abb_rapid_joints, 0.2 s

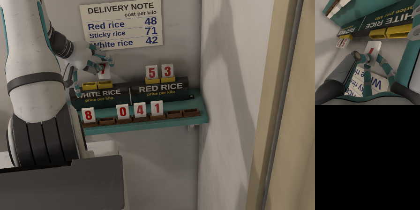R joints -10 44 99 111 -44 -122, 687 -54 169, 34 -60 -72, 94 22 26, 21, tips 0 3 141, 111 -36 130, 15 22 150, -16 22 150, -37 -12 146. Torso joints 860. Camera -471 -157 898, 79 -5 -62, -10 -99 -5
MoveAbsJ [-10.2,44.4,98.8,110.7,-44.4,-121.5], vmax, fine, tool0;
g_MoveTo 21.2;
Set_thumb [0.0,2.6,140.8];
Set_index [111.1,-35.9,129.6];
Set_middle [15.5,21.6,150.2];
Set_ring [-15.7,21.6,150.1];
Set_little [-37.1,-11.9,146.4];
Set_torso [860.2];

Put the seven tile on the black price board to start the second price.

MoveAbsJ [-10.0,44.2,100.8,106.7,-42.3,-117.7], vmax, fine, tool0;
g_MoveTo 6.7;
Set_thumb [0.0,6.5,138.2];
Set_index [111.2,-36.3,129.7];
Set_middle [11.5,12.1,146.3];
Set_ring [-12.6,13.2,146.6];
Set_little [-37.2,-12.5,146.2];
